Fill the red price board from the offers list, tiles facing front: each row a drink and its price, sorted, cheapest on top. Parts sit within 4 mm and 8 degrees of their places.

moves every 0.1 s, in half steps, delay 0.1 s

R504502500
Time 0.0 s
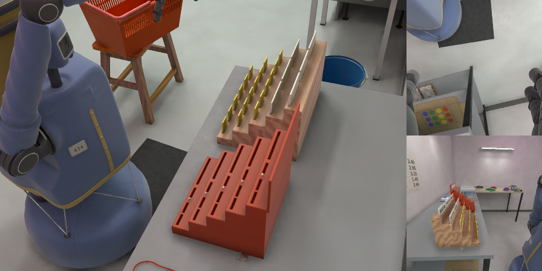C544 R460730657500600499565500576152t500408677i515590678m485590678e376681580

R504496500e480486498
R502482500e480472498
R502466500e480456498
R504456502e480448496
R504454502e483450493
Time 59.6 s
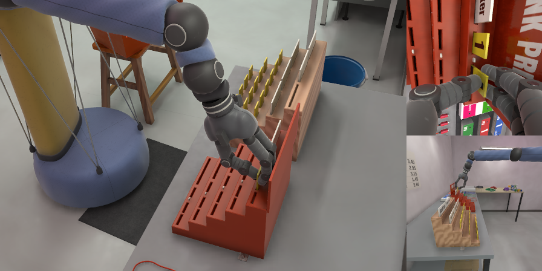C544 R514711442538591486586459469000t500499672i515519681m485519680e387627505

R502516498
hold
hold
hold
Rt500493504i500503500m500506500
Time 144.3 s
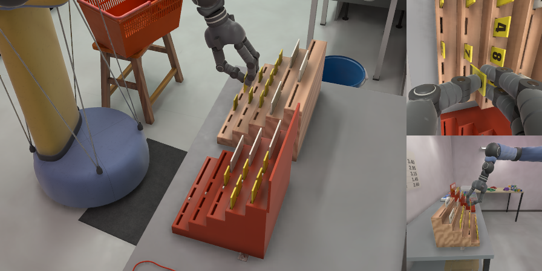C544 R511722537535593487587463468000t500499672i515518680m485519680e383627503

R471496387e423512480
R471496387e423512482
R471498387500500500500e427514484
R471496385e431514486
R471496387e437514489
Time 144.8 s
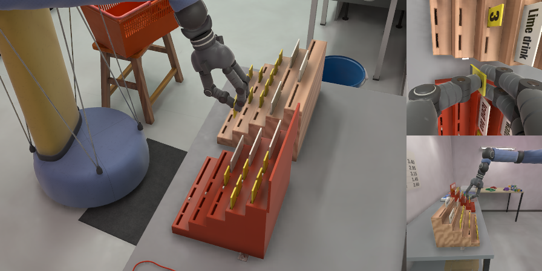C544 R503720508535593487587462468000t500499672i515518680m485519680e367631499

R471496387e443510491
R471496387
R471496387
R471496387
R471496385
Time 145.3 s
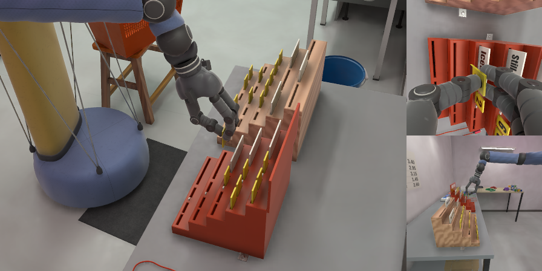C544 R495717478535593487587462468000t500499672i515518680m485519680e358633498

R473498389e470502498
R482504402e482500499
R491512417e492500499
R505526442e500504500
R513536465e502504500
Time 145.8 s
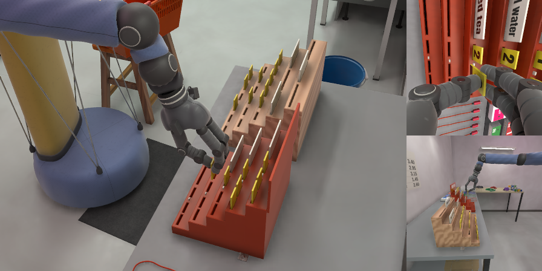C544 R489717453535593488587462467000t500499672i515518680m485519680e359633498

R517542483
R517538489
R512528495498500498500
R508518497
hold
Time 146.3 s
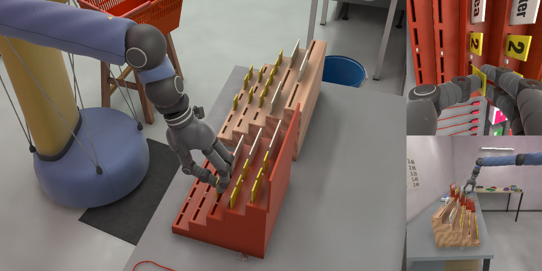C544 R492725449536592487587462468000t500499672i515518680m485519680e362634498

R504506500
hold
hold
hold
R502504498500502500500
R502506498500504500500
